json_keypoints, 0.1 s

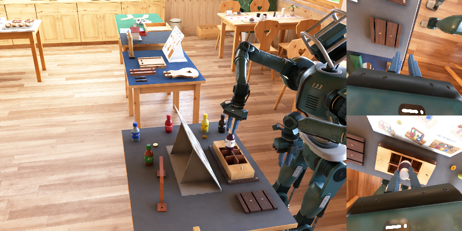R 476 -33 1056, 17 11 -98, 50 -86 0, 24. L 350 272 1057, 0 -1 -100, -100 0 0, 22. Base. Camera 1047 1312 1904, -18 -86 -47, -98 20 1
{"right": {"points": [454.9, -45.3, 1173.8, 464.6, -13.5, 1056.4, 486.9, -51.8, 1056.3]}, "left": {"points": [349.7, 272.8, 1177.4, 328.9, 272.2, 1057.4, 370.8, 272.1, 1057.4]}, "base": [0.0, 0.0, 0.000]}

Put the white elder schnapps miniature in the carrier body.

{"right": {"points": [454.8, -44.0, 1160.2, 470.7, -22.6, 1042.8, 480.9, -39.8, 1042.8]}, "left": {"points": [349.5, 272.6, 1177.7, 328.8, 272.0, 1057.6, 370.7, 271.9, 1057.7]}}
